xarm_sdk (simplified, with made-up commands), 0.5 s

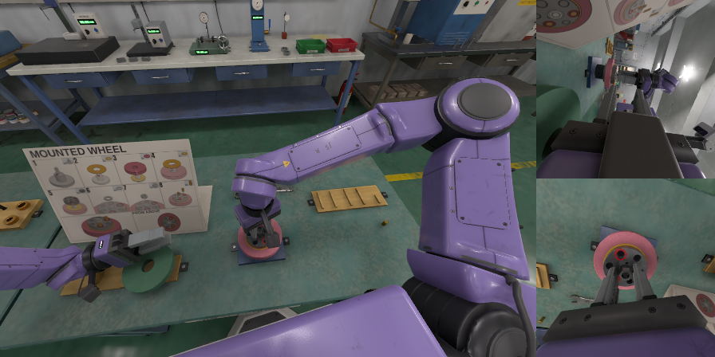R 336 -49 116, 0 1 -100, -29 96 1, 28. L 371 195 127, 10 -100 0, 0 0 100, 32. Base. Head -14 50. Camera 124 -19 584, 62 -16 -77, -25 -97 0
right.set_servo_cartesian([336.0, -49.0, 116.2, 179.7, 0.2, -163.0])
right.set_gripper_position(256)
left.set_servo_cartesian([371.0, 194.9, 127.1, 90.0, 0.0, 5.6])
left.set_gripper_position(287)
base.move(0.0, 0.0, 0.0)
head.move(-14.4, 50.4)

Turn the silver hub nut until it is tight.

right.set_servo_cartesian([336.0, -49.4, 116.0, 180.0, -0.2, -146.2])
right.set_gripper_position(129)
left.set_servo_cartesian([371.1, 195.0, 127.0, 90.0, 0.0, 5.6])
